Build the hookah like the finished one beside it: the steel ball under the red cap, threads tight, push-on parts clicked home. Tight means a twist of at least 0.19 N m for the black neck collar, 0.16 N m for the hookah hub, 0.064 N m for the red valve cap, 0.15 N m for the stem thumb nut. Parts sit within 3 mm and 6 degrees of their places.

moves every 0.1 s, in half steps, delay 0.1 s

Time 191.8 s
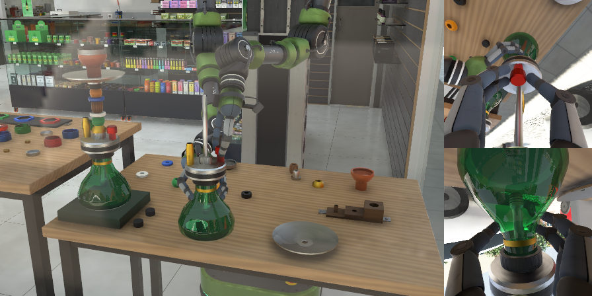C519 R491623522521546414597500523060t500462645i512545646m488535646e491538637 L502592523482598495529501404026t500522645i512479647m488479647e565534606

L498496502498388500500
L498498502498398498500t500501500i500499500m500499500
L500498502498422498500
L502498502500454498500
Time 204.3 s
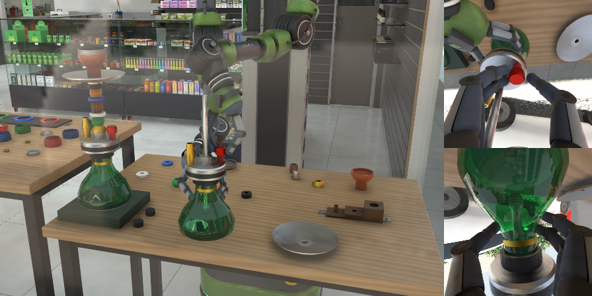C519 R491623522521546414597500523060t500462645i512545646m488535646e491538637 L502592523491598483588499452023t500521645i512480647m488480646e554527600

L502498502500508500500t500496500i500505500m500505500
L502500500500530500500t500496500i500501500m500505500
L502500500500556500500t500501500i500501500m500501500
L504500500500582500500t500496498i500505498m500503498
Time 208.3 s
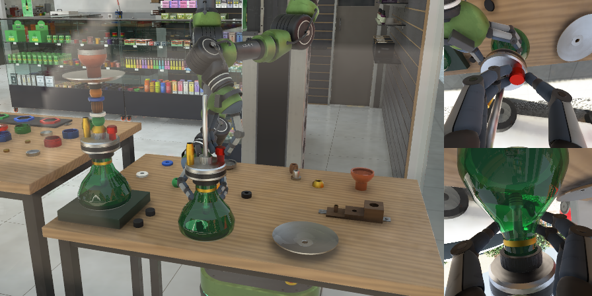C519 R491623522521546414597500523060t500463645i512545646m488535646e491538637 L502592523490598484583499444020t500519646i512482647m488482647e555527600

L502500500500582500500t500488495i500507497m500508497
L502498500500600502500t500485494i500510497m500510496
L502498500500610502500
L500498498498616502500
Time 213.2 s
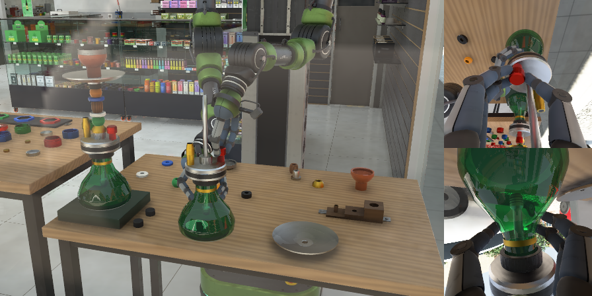C519 R491623522521546414597500524060t500463645i512545646m488535646e491538637 L501593523483598508456500410016t500517645i512483646m488484646e570535604

hold
hold
Lt500488495i500509497m500509497
L504498504500494500500t500499500i500501500m500501500
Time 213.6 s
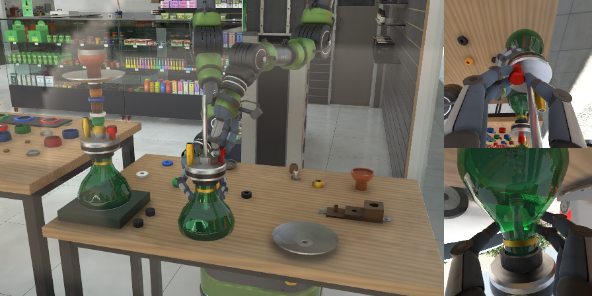C519 R491623522521546414597500523060t500463645i512545646m488535646e491538637 L501593523483598508456499410016t500517645i512483646m488484646e570535604

L504498504500472500500t500501500i500499500m500499500
L504498504500444500500t500502500i500497500m500497500
L504498504502416500500t500503500i500496500m500496500
L502500506500398500500i500496500
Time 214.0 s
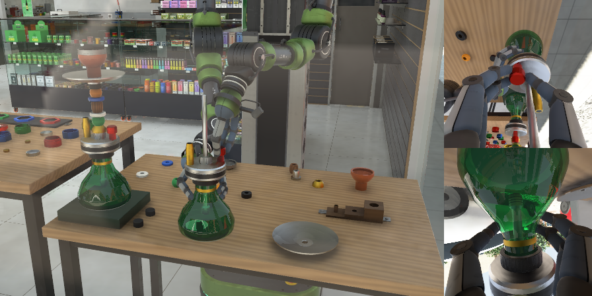C519 R491623522521546414597500523060t500463645i512545646m488535646e491538637 L502593523482598504480500402023t500521646i512480646m488481647e570535606

L502498504498388500500t500503500i500498500m500497500
L500498504498384500500
L500496502498382500500t500501500
L498498502498384500500i500499500m500499500
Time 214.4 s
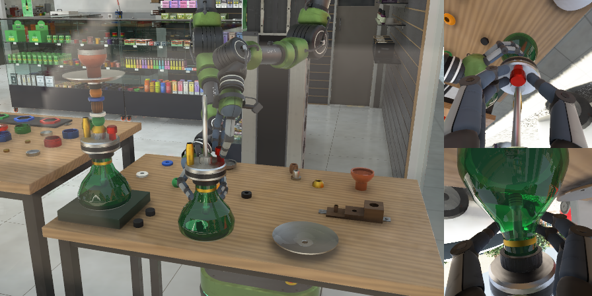C519 R491623522521546414597500523060t500463645i512545646m488535646e491538637 L502593524483598493537500407028t500524646i512478646m488478647e564533605

L498498502498392500500
L498496502498408500500
L500496502498438498500
L502496502500468498500m500499500
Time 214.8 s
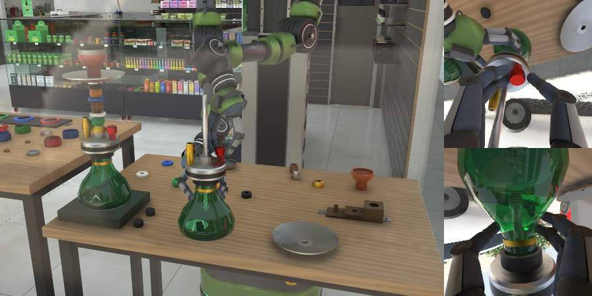C519 R491623522521546414597499523060t500463645i512545646m488535646e491538637 L502593523490598483585500448029t500524646i512478646m488478647e555528600

L502498502
hold
hold
Lt500495500i500504500m500505500
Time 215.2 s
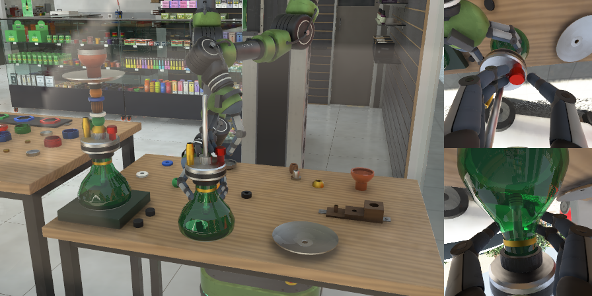C519 R491623522521546414597500523060t500463645i512545646m488535646e491538637 L502593523492598483588499452029t500524646i512478646m488477647e554527599

L500500502500502502500t500494500i500505500m500506500
Lt500494500m500506500
L502500502500508500500t500494500i500505500m500506500
L502498500500532500500t500498499i500501500m500502499
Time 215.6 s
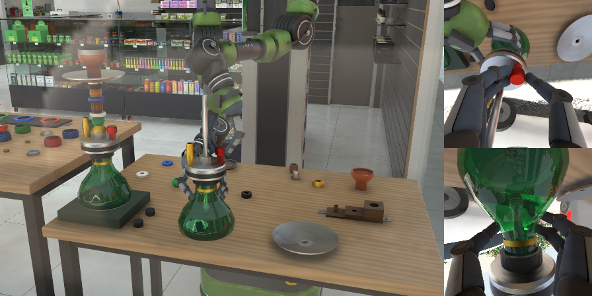C519 R491623522521546414597500523060t500463645i512545646m488535646e491538637 L502593523491598483587500451020t500519646i512481647m488482647e555527600

L502500500500562500500t500490496i500507498m500508497
L502500500500592500500t500481491i500513495m500514494
L502498498500606500500t500476488i500518492m500518492
L502498498498596500500t500477489i500517493
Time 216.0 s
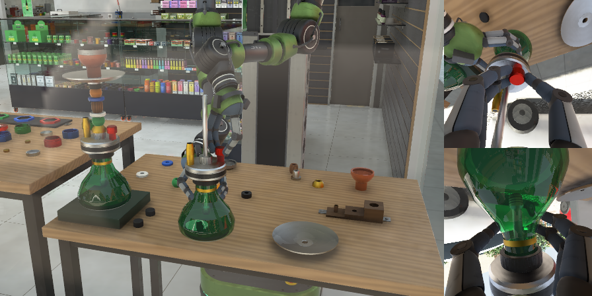C519 R491623522521546414597500523060t500463645i512545646m488535646e491538637 L502593523485598490557500418017t500517645i512483646m488483646e562532604

L502498500498580500500m500518493
L500498502498564500500
L500498502500556500500
L500498502500552502500
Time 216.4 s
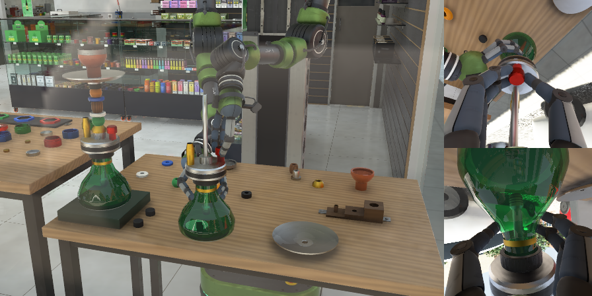C519 R491623522521546414597500524060t500463645i512545646m488535646e491538637 L502593523482598497514500401016t500517645i512483646m488483646e567534606

L500498502500550502500
L500498502500552502500
L500498502500552500500
L500498502500552500500
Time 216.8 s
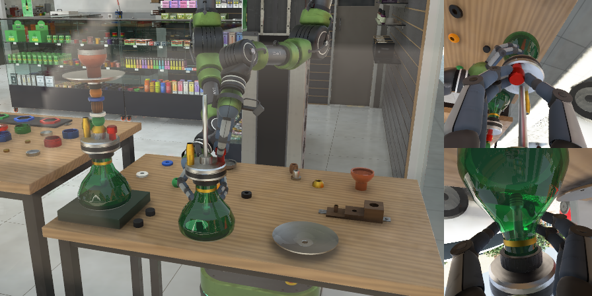C519 R491623522521546414597500524060t500463645i512545646m488535646e491538637 L501593523482598502484500401016t500517645i512483646m488483646e569535606

L500498502500550500500
L502498502500548500500
L502498504500542500500
L502498504500528500500
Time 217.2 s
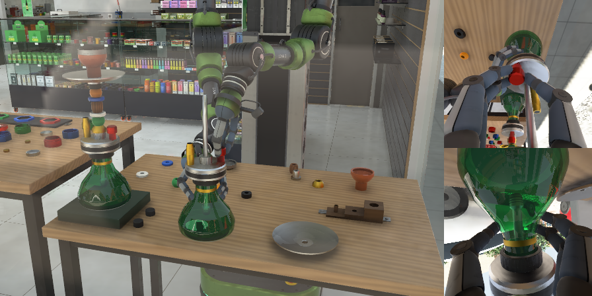C519 R491623522521546414597499523060t500463645i512545646m488535646e491538637 L501593522483598507459499409016t500517645i512483646m488483646e570535604

hold
L502498504
hold
hold
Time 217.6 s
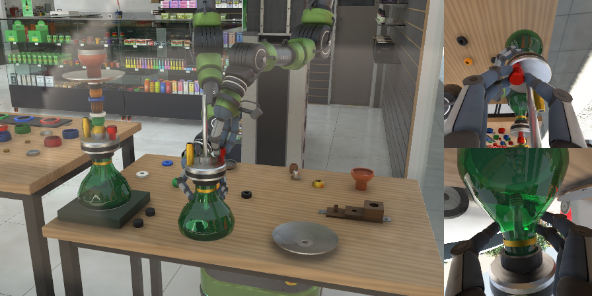C519 R491623522521546414597499523060t500463645i512545646m488535646e491538637 L501593522483598507456499410016t500517645i512483646m488484646e570535604

L502498506502500500500t500489496i500509497m500509497
L502498506502496500500t500501500i500501500m500501500
L504498506502474500500t500501500i500498500m500498500
L504498506500450500500t500502500i500497500m500497500
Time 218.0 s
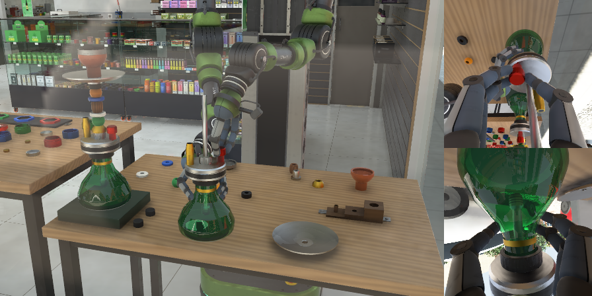C519 R491623522521546414597500523060t500463645i512545646m488535646e491538637 L501593523483598507463500407021t500520645i512482646m488482647e570535604

L504498506500424500500t500502500i500496500m500496500
L502498504500408500500
L500498504500406500500t500501499
L500498502498414500500
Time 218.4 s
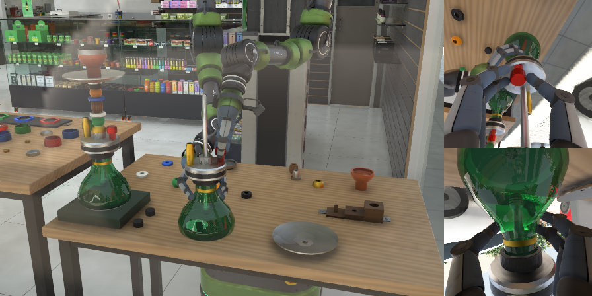C519 R491623522521546414597500523060t500463645i512545646m488535646e491538637 L502593523482598499507500400026t500522645i512479646m488479647e568535606

L500498502498442500500
L500498500498470500500m500498500
Lt500501501i500499500
hold
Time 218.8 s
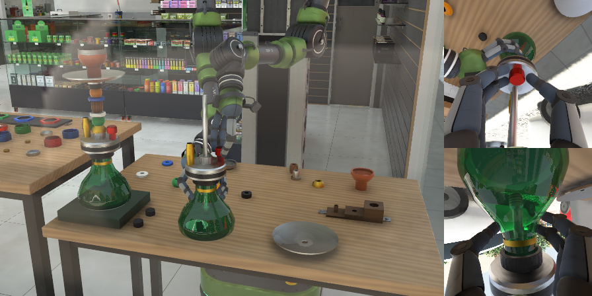C519 R491623522521546414597500523060t500463645i512545646m488535646e491538637 L502593523482598494532499405027t500522644i512478646m488478647e566534606

Lt500502501
hold
Lt500496500i500505500m500506500
hold
L500498502500502500500t500495500m500506500
Lt500495500i500505500m500506499
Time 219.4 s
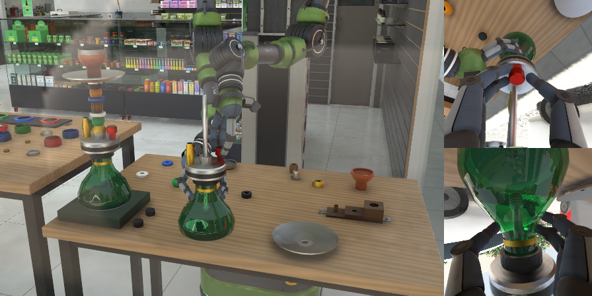C519 R491623522521546414597500523060t500463645i512545646m488535646e491538637 L502593523482598494532500405022t500520645i512481647m488481647e566534606

L502498502500508500500t500499500i500501500m500502499
L502498500500516500500t500491497i500507498m500508497
L502500500500528500500t500483492i500513494m500514494
L500500500500538500500t500477489i500518492m500519492
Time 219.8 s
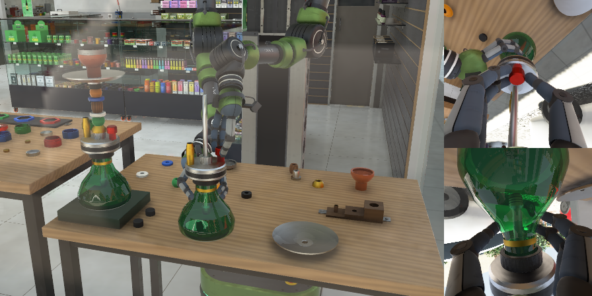C519 R491623522521546414597499523060t500463645i512545646m488535646e491538637 L502593523482598495526500403019t500519645i512482647m488483647e566534606

L500498500500544500500t500479490
L502498500500548500500i500518493
L502498502500550502500m500518493
L502498502500550502500
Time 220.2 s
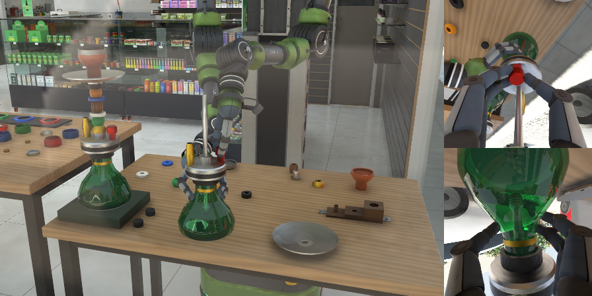C519 R491623522521546414597499523060t500463645i512545646m488535646e491538637 L501593523482598500501500400016t500517644i512483646m488484646e568535606

L502498502500550500500
L504498502500550500500m500515494
L506498502500548500500
L508498502500544500500
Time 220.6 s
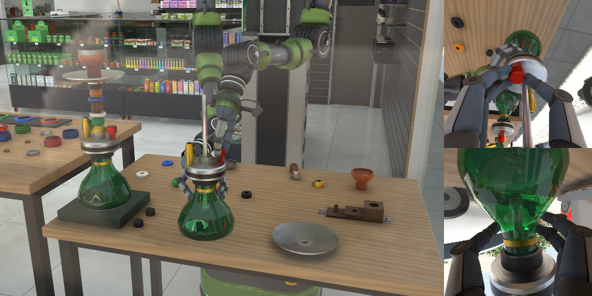C519 R491623522520546414597499523060t500463645i512545646m488535646e491538637 L500593523482598506470500405015t500517644i512482647m488487646e569535605

L508498502500536500500i500521492m500513495
hold
Li500522491m500510495
hold
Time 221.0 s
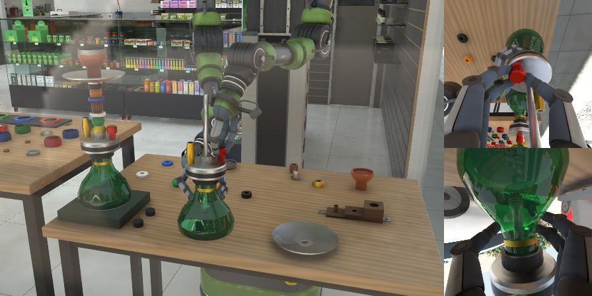C519 R491623522520546414597500522060t500463645i512545646m488536646e491538637 L501593523483598508456500410014t500517644i512481647m488489646e570534604

hold
Rt500525494i500481498m500479495 Lt500485494i500517494m500507497
Rt500508499i500493500m500493499 L508498500500500500500t500495498i500506498m500502499
Rt500499500i500501500m500501500 L508492500t500501500i500499500m500499500
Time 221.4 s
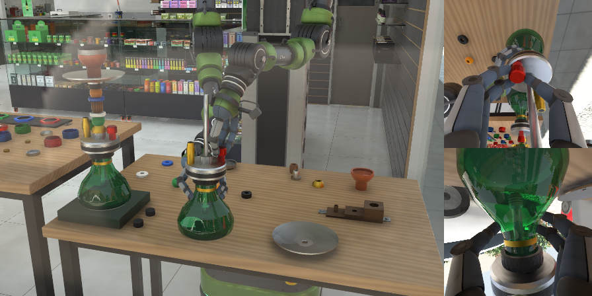C519 R491623522520546414597500522060t500463645i512545646m488536646e491538637 L501593523483598508456500410015t500517644i512481647m488489646e570534604

R502500504t500498500i500502500m500502500 L510484500500498500500t500502500i500498500m500498500
R500496512t500497500i500503500m500503500 L518468498500494500500t500502500i500497500m500497500
R496490524t500497500i500504500m500504500 L530456493500488500500t500503500i500495500m500497500
R493476542t500486500i500511500m500514500 L548450495498478500500t500507500i500494500m500490499
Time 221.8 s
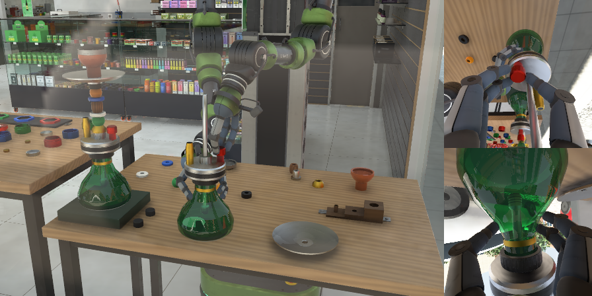C519 R491623523521547414597500523068t500458645i512549646m488539646e490539640 L503589522483598508459500409023t500521645i512478647m488484646e571535604

R489466556t500478499i500515500m500519500 L562458503498470500500t500506501
R485460566t500484500i500510500 L572478521498462500500m500491500
R483462566i500503500 L579504540498454500500
R487468554t500500501i500498500 L577532562496446502500t500501500
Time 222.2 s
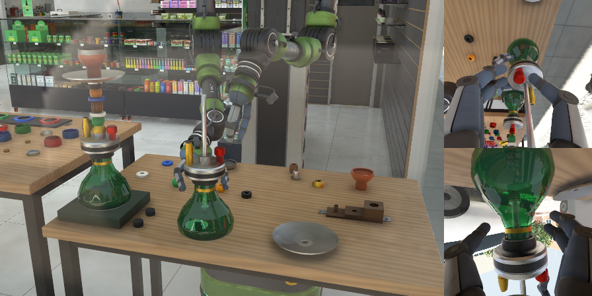C519 R489618532521547414597500523101t500440645i512561646m488556647e488542657 L513584523481598503475499403035t500527645i512473647m488475646e577538611

R493478538 L576552579494440502500
R496486520 L574564589492438500500
L572566593492436500500
L572568593492436500500
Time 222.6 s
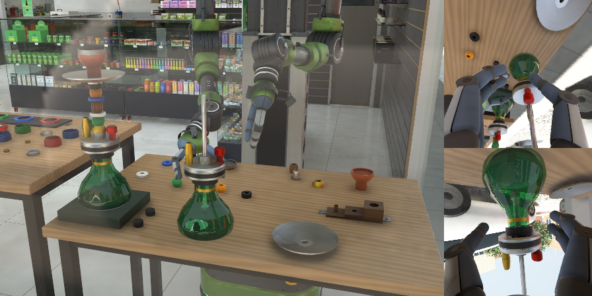C519 R487614538521547414597500523100t500441646i512559646m488557646e488543663 L525593536481598494509495401037t500527645i512473647m488474646e588542628

L570566593492436500500
L572568593494438498500
L570566593494438498500
L572566593494438498500
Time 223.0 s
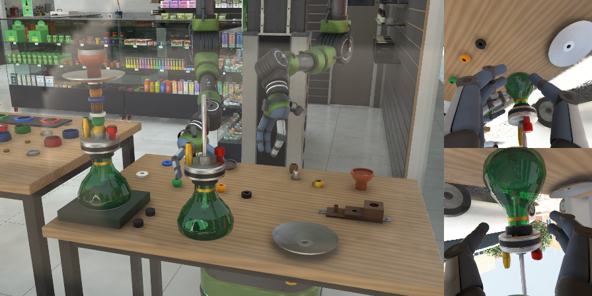C519 R487614538521546414597500523100t500441646i512559646m488557646e488543663 L539606553486597482549491413037t500527645i512473647m488474646e598543640

L570566593492438498500
L570568593492440496500
L570568591494440496500
L570566591494440496500
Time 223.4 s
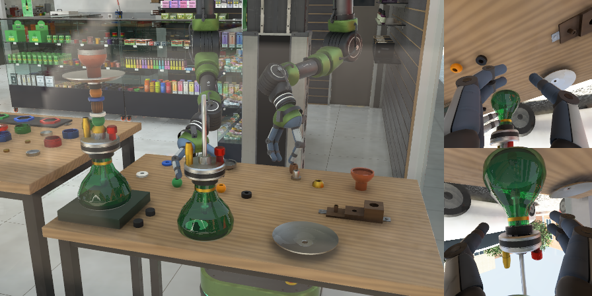C519 R487614538521546414597500523100t500441646i512559646m488557646e488543663 L550616567494597475573487433037t500527645i512473647m488474646e606541645

L570566591494438496500
L572566593496438494500
L570566591496440494500
L564560583496446494500
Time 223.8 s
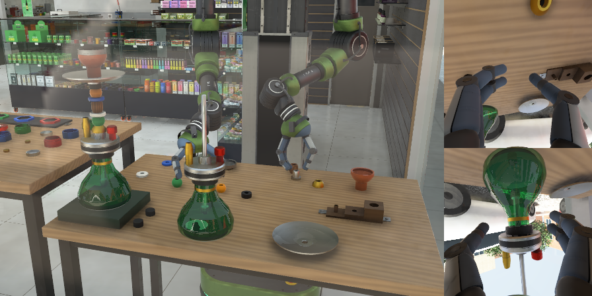C519 R487614538521547414597500523100t500441646i512559646m488557646e488543663 L562627582506596472592483464037t500527645i512473647m488474646e610541645

L555552573498452496500
L541538553498464496500
L529526535500474498500
L514514520
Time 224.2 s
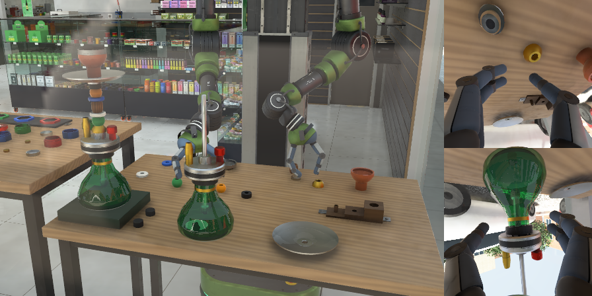C519 R487614538521547414597500523100t500441646i512559646m488557646e488543663 L571636593516595472597480489037t500527645i512473647m488474646e610541644

L506506512
L502502506
L502502504500498500500
hold
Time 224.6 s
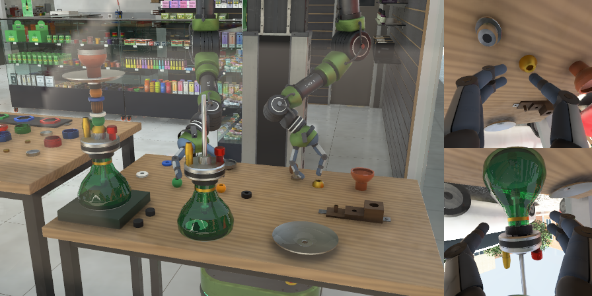C519 R487614538521547414597500523100t500441646i512559646m488557646e488543663 L573637595518595474598480493037t500527645i512473647m488474646e610541643

L500500502
hold
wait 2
Lt500511500i500509499m500510500
Lt500531500i500524493m500524493
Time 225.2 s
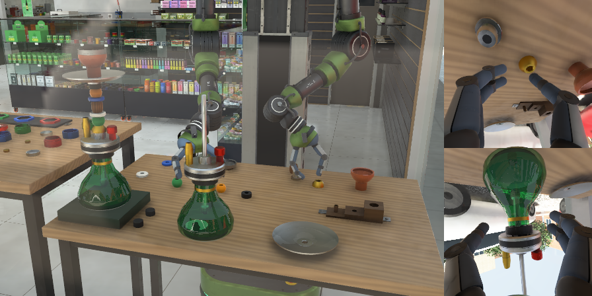C519 R487614538521547414597500523100t500441646i512559646m488557646e488543663 L573637595518595474598480494038t500532645i512477647m488478646e610541643

Lt500533500i500527490m500525492
Li500526488m500523491
Li500518489m500513494
hold
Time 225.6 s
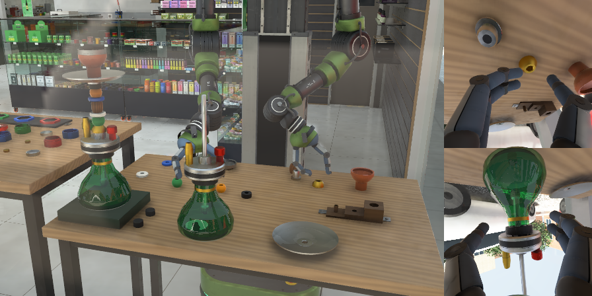C519 R487614538521547414597500523100t500441646i512559646m488557646e488543663 L573637595518595474598480494040t500561646i512504635m488502638e610541643

hold
hold
hold
L500506502m500501500
L500516502
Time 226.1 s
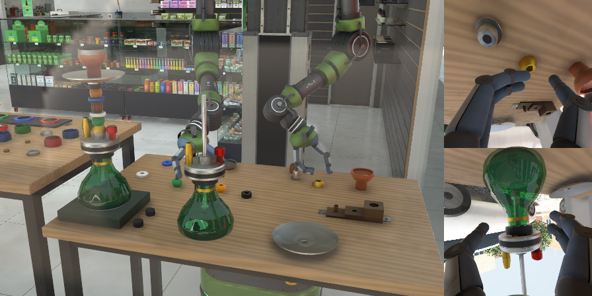C519 R487614538521547414597500523100t500441646i512559646m488557646e488543663 L573638595518595474598480494037t500562645i512509631m488505636e610541643

L498530502
L498540502502500500500
L498542502
L500538502
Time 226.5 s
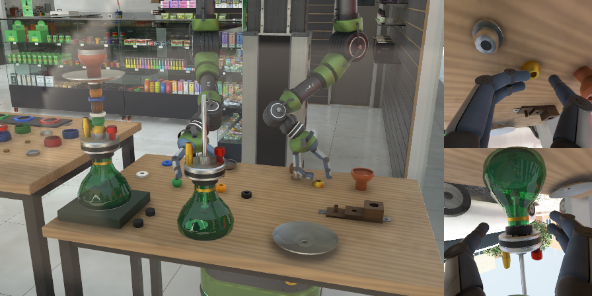C519 R487614538521547414597500523100t500441646i512559646m488557646e488543663 L573644595518595474598480494037t500562645i512509631m488506636e606542642

L498526502
L500516502
hold
L500502502
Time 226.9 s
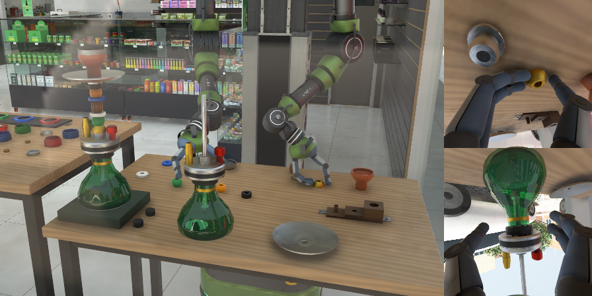C519 R487614538521547414597500523100t500441646i512559646m488557646e488543663 L572647595518595475598480494037t500562645i512509631m488506636e604542640

L500500502
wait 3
Lt500495501
Lt500492501
Lt500492501
Lt500493501
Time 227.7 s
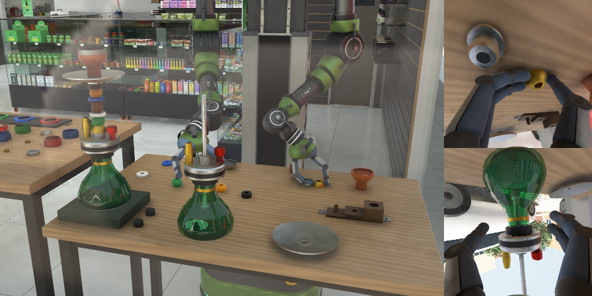C519 R487614538521547414597500523100t500441646i512559646m488557646e488543663 L572647595518595475598480494032t500556646i512509631m488506636e604542640

Lt500492501i500501500
hold
Li500503499
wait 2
Li500504497
hold
L500496502
L498488500
L494472496500502502500
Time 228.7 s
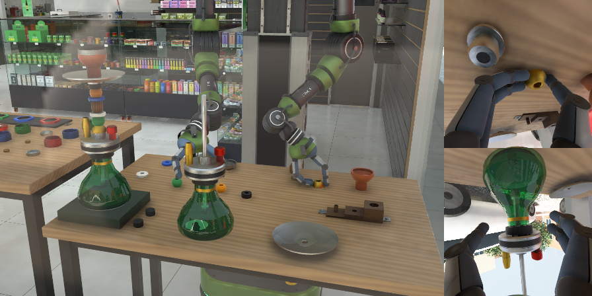C519 R487614538521547414597500523100t500441646i512559646m488557646e488543663 L572647595518595475598480494030t500554647i512508633m488506636e604542640

L486454488500504500500
L467434475500508500500
L453420463498510500500
L437410449498514500500
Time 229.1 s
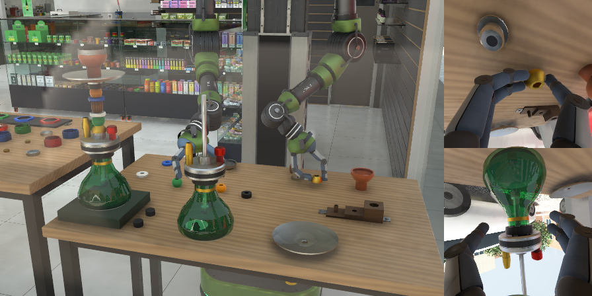C519 R487614538521547414597500523100t500441646i512559646m488557646e488543663 L569639593517595474598480491030t500554647i512508633m488506636e606542642

L427406439500516500500
L419404434500516500500
L417404434500516500500
L417404434498518500500
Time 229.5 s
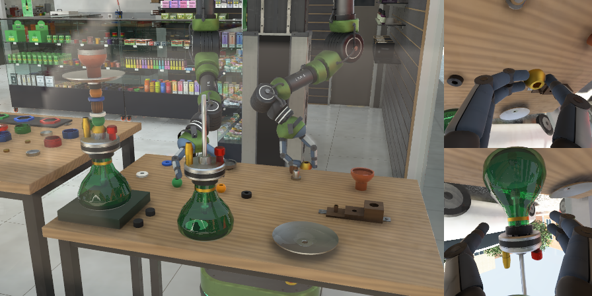C519 R487614538521547414597500523100t500441646i512559646m488557646e488543663 L554621581514595473596481481030t500554647i512508633m488506636e601542639

L419404434498518500500
L419404434498518500500
L419406434500518500500
L419406434500518500500
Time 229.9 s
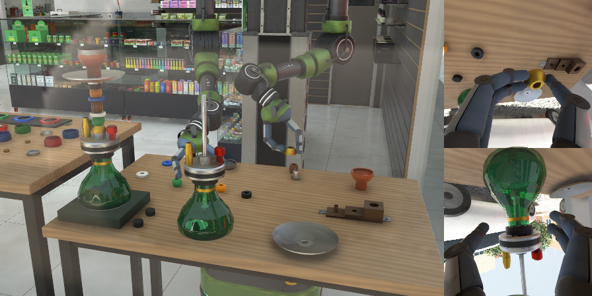C519 R487614538521547414597500523100t500441646i512559646m488557646e488543663 L542607571511595472594481472030t500554647i512508633m488506636e591543634

L417404432500518500500
L419404432498518500500
L419404434498518500500
L419404434498518500500
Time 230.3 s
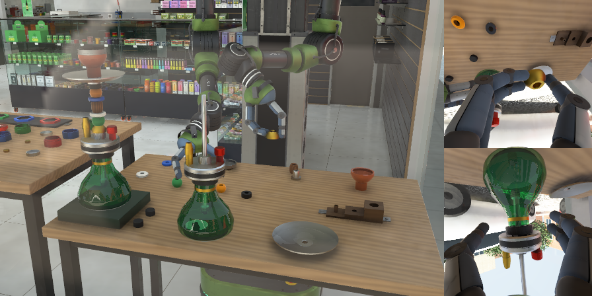C519 R487614538521547414597500523100t500441646i512559646m488557646e488543663 L526589558508595471590481461030t500554647i512508633m488506636e579541626

L419404434498518500500
L419404434500518500500
L419404434500516500500
L419402434500516500500
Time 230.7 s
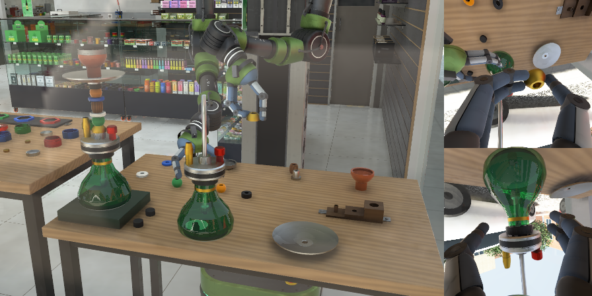C519 R487614538521547414597500523100t500441646i512559646m488557646e488543664 L513575547505595470586480453030t500554647i512508633m488506636e566537617

L419404434498518500500
L419406434498518500500
L421414434498518500500
L427432439500514500500
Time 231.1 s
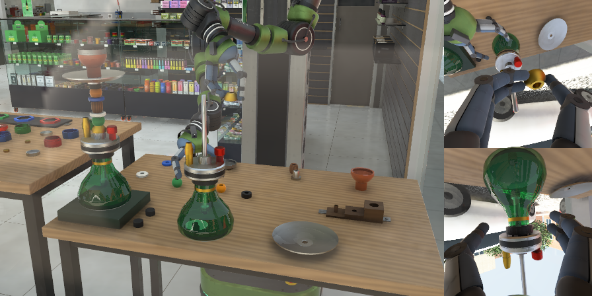C519 R487614538521547414597500523100t500441646i512559646m488557646e488543664 L499559536502595469581480444030t500554647i512508633m488506636e552529608

L435452447500512502500
L451476461
L467494475498506502500
L484502488
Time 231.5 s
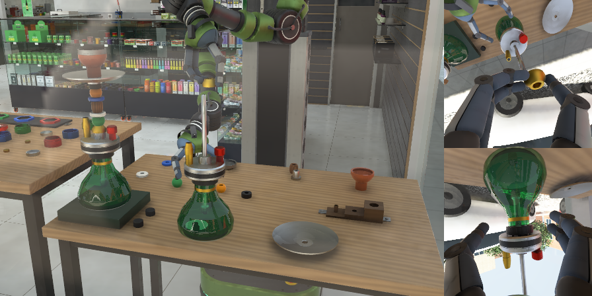C519 R487614538521547414597500523100t500441646i512559646m488557646e488543664 L488552527500595470577480439030t500554647i512508633m488506636e544522602

L494502496
L498500498
L500500500
hold
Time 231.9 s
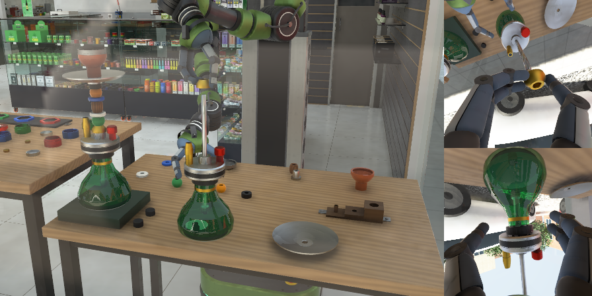C519 R487614538521546414597500523100t500441646i512559646m488557646e488543664 L486552526500595469576480439030t500554647i512508633m488506636e543521601

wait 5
L504498502
hold
hold
hold
L502504504
L502510504
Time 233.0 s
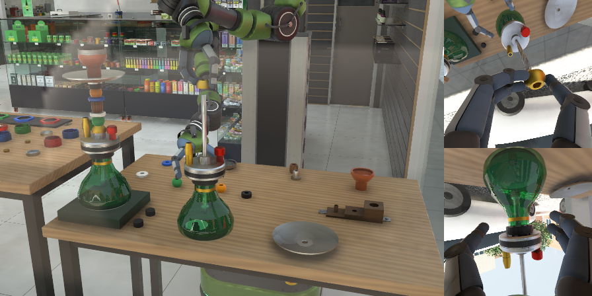C519 R487614538521546414597500523100t500441646i512559646m488557646e488543664 L486553525500595469576480439030t500554647i512508633m488506636e543521601

L502520506
L502526504
L502536504498498502500
L502544502
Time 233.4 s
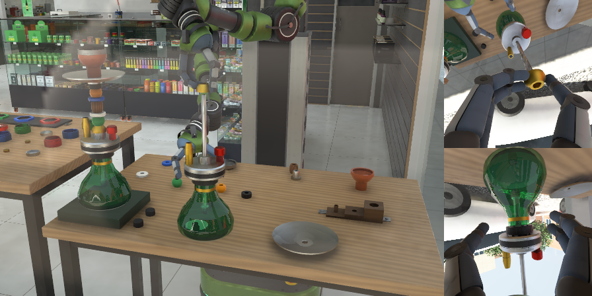C519 R487614538521546414597500523100t500441646i512559646m488557646e488543664 L486556526500595469576480439030t500554647i512508633m488506636e544522602

L502558502496500504500
L502570502496500504500
L504580504494500506500
L504584504494500506500
